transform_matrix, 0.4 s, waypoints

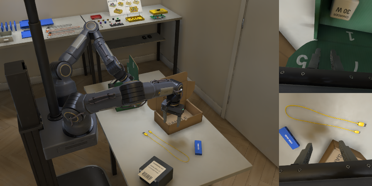R 528 -305 136, -1 1 -100, -60 80 1, 65. L 485 97 127, 58 -1 -82, 1 100 0, 24. Base. Camera -86 -1297 1085, 33 77 -55, 91 -41 -2
right matrix: -0.798 -0.602 -0.008 0.528 -0.603 0.798 0.006 -0.305 0.003 0.009 -1.000 0.136; gripper: 0.065
left matrix: -0.817 0.014 0.576 0.485 0.012 1.000 -0.008 0.097 -0.576 0.000 -0.817 0.127; gripper: 0.024
base: 0.000 0.000 0.000

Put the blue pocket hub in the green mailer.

right matrix: -0.559 -0.829 -0.002 0.621 -0.829 0.559 -0.002 -0.423 0.003 0.001 -1.000 0.064
left matrix: -0.817 0.014 0.576 0.484 0.012 1.000 -0.007 0.098 -0.576 0.001 -0.817 0.127
